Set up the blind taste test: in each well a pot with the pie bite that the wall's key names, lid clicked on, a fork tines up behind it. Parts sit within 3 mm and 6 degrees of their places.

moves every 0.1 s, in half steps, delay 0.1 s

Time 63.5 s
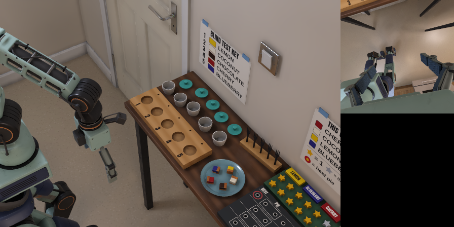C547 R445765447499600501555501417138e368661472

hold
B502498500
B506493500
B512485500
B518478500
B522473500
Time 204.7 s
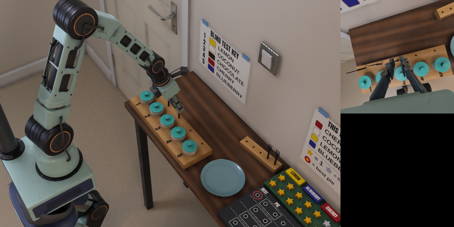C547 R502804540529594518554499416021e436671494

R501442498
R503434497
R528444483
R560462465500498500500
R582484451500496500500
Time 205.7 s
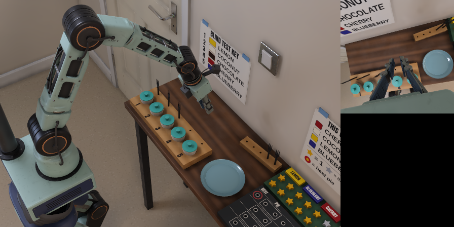C547 R534790520527594520558500418021e447672482

R588510447
R588512447499496497500
R588514447
R588514447500496500500
R588516447500496500500
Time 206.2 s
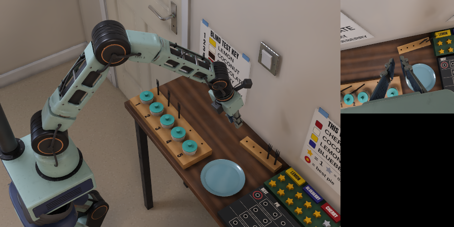C547 R556793507527594521561500421021e464682477

R588518447501496498500
R582518451
R577516452501498498500
R563514462
R544512474499498497500
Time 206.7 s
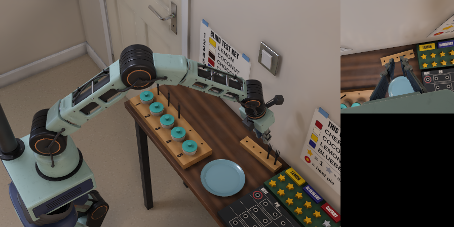C547 R577798494526594522563501423021e479696471

R522506487
R508502496
hold
hold
hold
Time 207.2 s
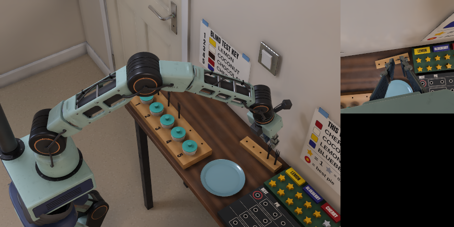C547 R580799493527594522564500423021e481699470

R500506500
R502514501
R501524503
R499530502
R500532500
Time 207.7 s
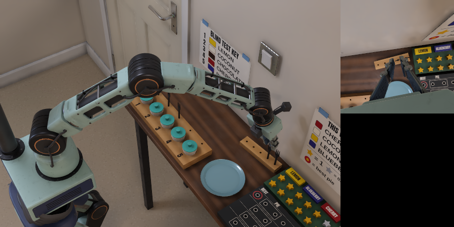C547 R580804493527594521564500423021e482701470

R501528498
R500520500
R500512500
R500506500
hold
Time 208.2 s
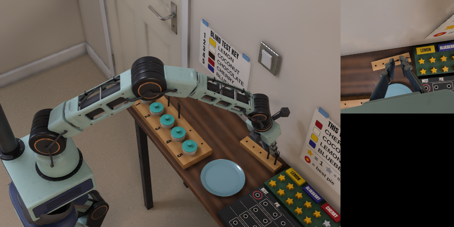C547 R580808493527594521564499423021e483703470

hold
R500500500500500500492
hold
hold
R500498500500500500495
R500496500
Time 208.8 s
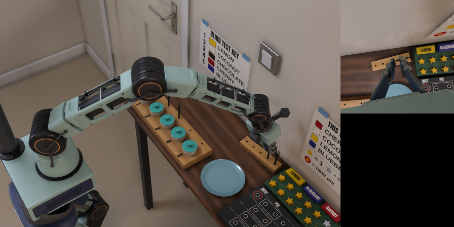C547 R580808493527594521564499423016e483703470

R500476500
R498452499
R492436504
R482434508
R451454522499502502500
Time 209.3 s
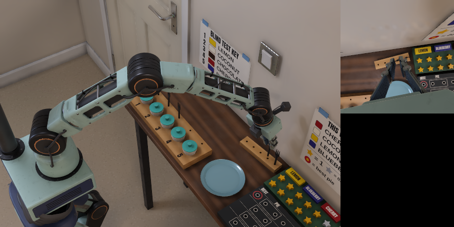C547 R579798493527594522564499423015e479696470

R418476536501504503500
R404492546500504500500
R402500545499504502500
R400506544499506502500
R403508543
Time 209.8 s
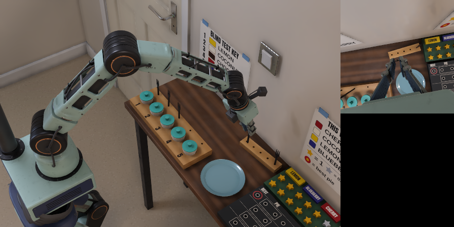C547 R557793503528594520560499420015e462680475

R402512545501504503500
R402514545501506503500
R402514545
R402514545499504502500
R408514543499504502500
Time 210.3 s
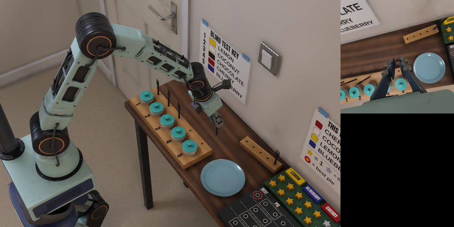C547 R530796516529594519557500418015e447671480

R415514539499504502500
R434510529500504500500
R457508518
R479504509501500503500
hold
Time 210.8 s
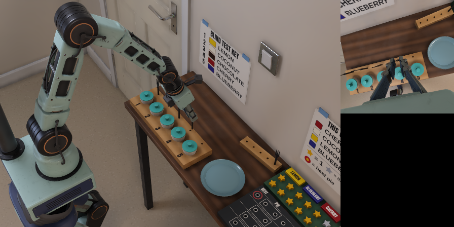C547 R512799524530594518554499416015e438668484

R500500500
hold
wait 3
R499502502
R497506501499500497500
R495508502
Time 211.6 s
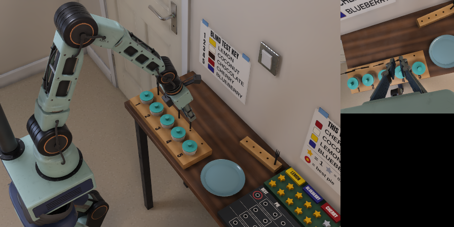C547 R512799524529594518554500416015e439669484

R493510502499502497500
R497510501
R503510503
R506510502
R506510502
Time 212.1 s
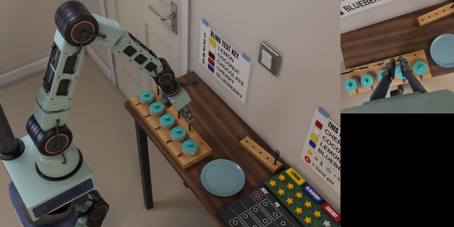C547 R512802524530594517553498415015e440670486

R502508501
R500508500
R498510499
R500510500
R500506500
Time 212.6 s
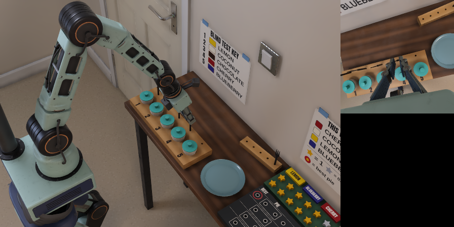C547 R512805524531594517553498415015e441671487

hold
hold
R500500500500500500510
R500500500500500500505
hold
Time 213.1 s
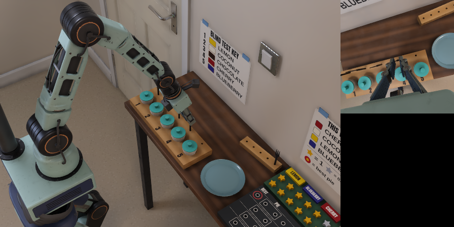C547 R512805524530594517553498415021e442671487

hold
R500492500
R500472500
R501450498
R503434497
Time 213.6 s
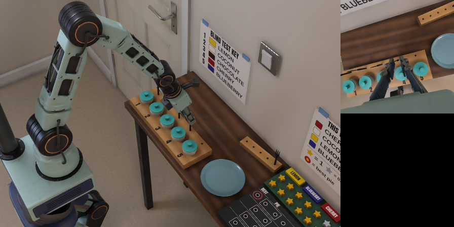C547 R512801524531594517553498415021e438668485

R516436491500498500500
R548456475
R578478461499496502500
R592494453499496502500
R595500452500496500500
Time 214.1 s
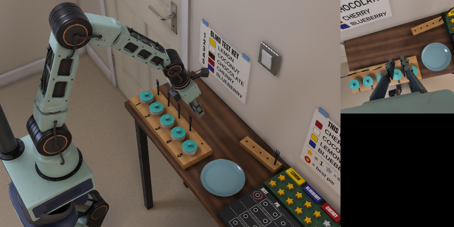C547 R524789518529594518555499417021e441669480

R595506452500496500500
R595508452500496500500e565532492
R595512452501496498500
R593512451501496498500
R593514451500496500500
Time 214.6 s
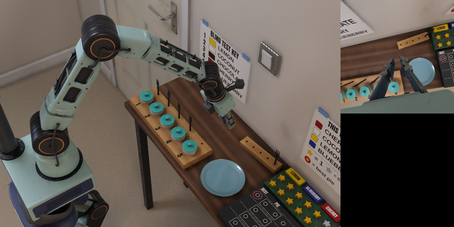C547 R550791505528594520559499419021e459678477

R592516453500496500500
R594518454501496498500
R592518453501496498500
R587518455501496498500
R576518462
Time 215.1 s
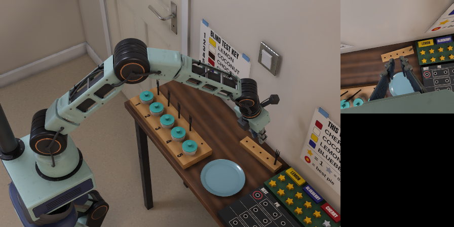C547 R575796492526594521562500422021e478695471

R557514472499498497500
R537510482
R518504492
R505500498501500498500
hold
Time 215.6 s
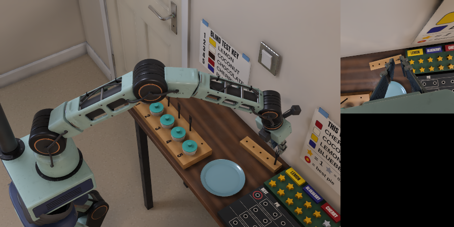C547 R586799486526594521564500423021e484704469

hold
hold
R498506499
R498514499
R500524500
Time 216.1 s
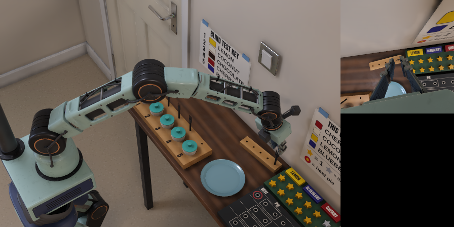C547 R585800486526594522564500423021e484704468

R500530500
R500532500
R501526498
R501520498
R500514500
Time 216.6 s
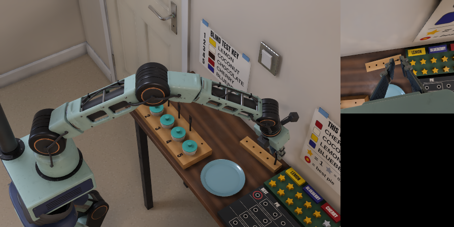C547 R586807486527594521564500423021e486707468

hold
hold
hold
hold
R500500500500500500492
hold
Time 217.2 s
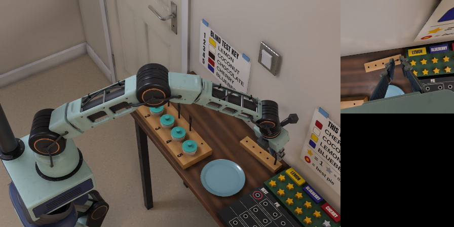C547 R586808486527594522564500423018e486707468

hold
R500500500500500500495
R500496500
R500478500
R500458500
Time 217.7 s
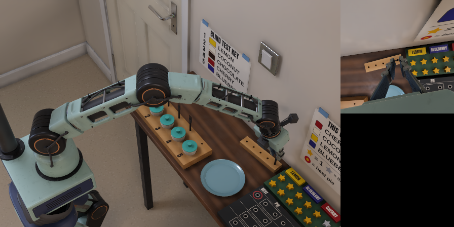C547 R586806486527594522564500423016e486706468

R493444502
R483442506
R451454516499502502500
R425474525500504500500
R410490531500506500500
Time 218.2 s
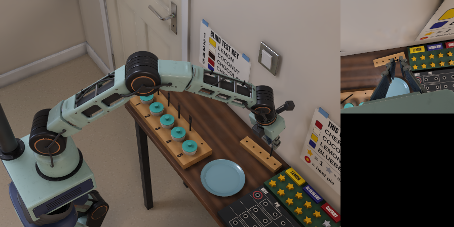C547 R576794489528594521562499422015e476693470

R407500532499506502500
R409506533501504503500
R409508533501504503500
R407508532499504502500
R407510532499504502500
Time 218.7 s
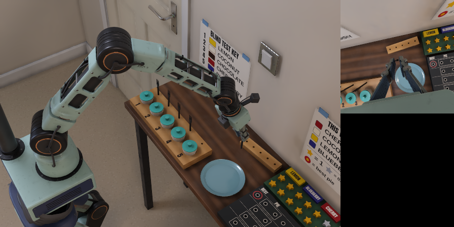C547 R551795498529594520558499419015e460678474

R409512533499506502500
R410514531501506503500
R415514528501504503500
R422512527499504502500
R444510520
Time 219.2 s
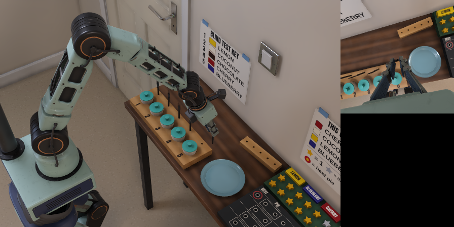C547 R527798506529594518554500416015e446670477

R463508514
R483504506
R495500502502500501500
hold
R500500500
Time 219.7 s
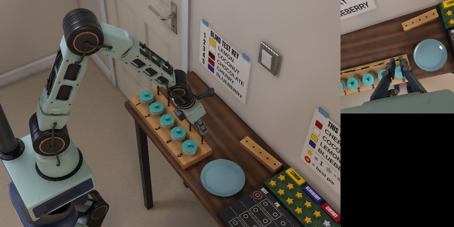C547 R522799508529594518554500416015e444669477

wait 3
R500502500
R498506499
R496510499
R497512501
R501510503
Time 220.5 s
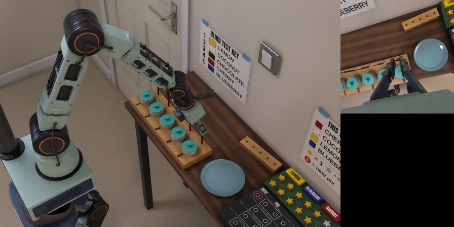C547 R522801508529594519554500416015e445670477

R504510501
R504510501
R504510501
R502510501
R500508500
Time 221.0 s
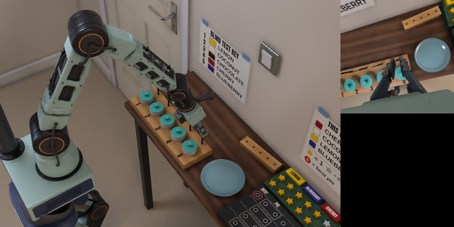C547 R522803508529594518554500416016e447671478

R498508499
R498508499
hold
hold
hold
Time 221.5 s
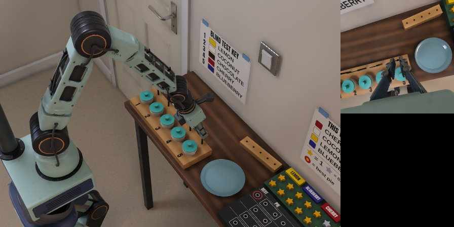C547 R522805508529594519554500416016e448672478

R500500500500500500510
R500500500500500500505
hold
hold
R500490500
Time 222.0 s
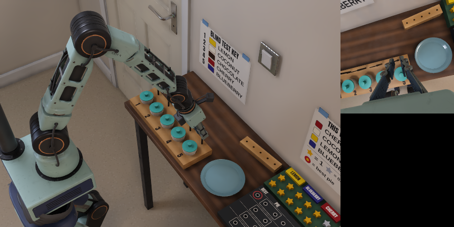C547 R522805508529594519554500416021e448672478

R500466500
R498442499
R496426499
R495430496
R490448492
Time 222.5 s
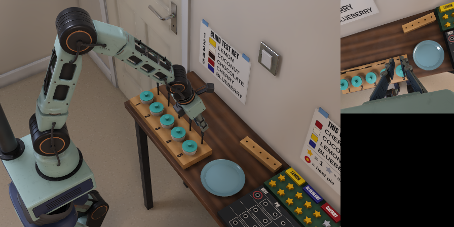C547 R521789508529594519554500416021e437667476

R490470492
R493490495
hold
R502500501
hold
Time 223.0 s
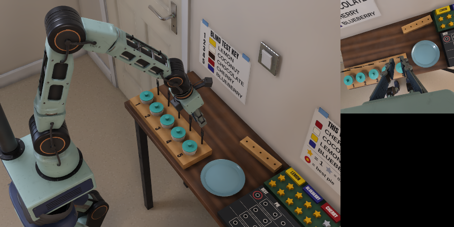C547 R520786507529594519554500416021e434665475

hold
hold
R489500517499500502503
R477500539
R467500560497500501500
